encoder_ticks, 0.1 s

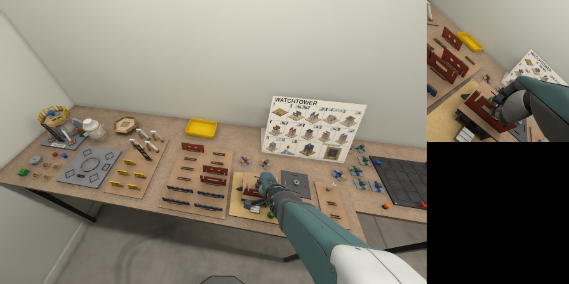R joints -82 18 123 -2 2, 116 516 126, -2 7 -100, 17 98 6, 0, tips 15 41 123, 24 52 125, 6 53 125. Torso joints 643. Base. Head 91 50. Camera -61 249 732, -1 64 -77, 100 1 0
1115,2255,3448,2028,2075,0,15,41,123,24,52,125,6,53,125,643,0,0,2048,3078,2618

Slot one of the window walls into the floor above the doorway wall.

1116,2257,3449,2028,2075,0,21,77,102,18,32,114,4,33,113,642,0,0,2048,3077,2618
